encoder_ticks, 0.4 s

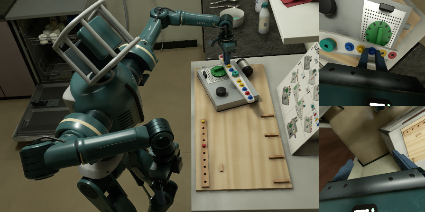R joints -17 131 33 108 -50 87 -144, 382 -292 339, 0 0 -100, 0 100 0, 110. L joints 59 98 -66 89 -86 83 -154, 324 605 127, 0 0 -100, -58 82 0, 19. Torso joints 442. Base. Camera 709 -885 1236, -35 66 -66, 92 36 -13
1855,3544,2428,3279,1485,3036,404,110,2715,3165,1295,3056,1074,2989,298,19,442,0,0,2048

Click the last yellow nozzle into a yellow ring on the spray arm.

1855,3543,2427,3280,1484,3036,404,110,2725,3184,1326,3127,1077,3026,355,22,442,0,0,2048
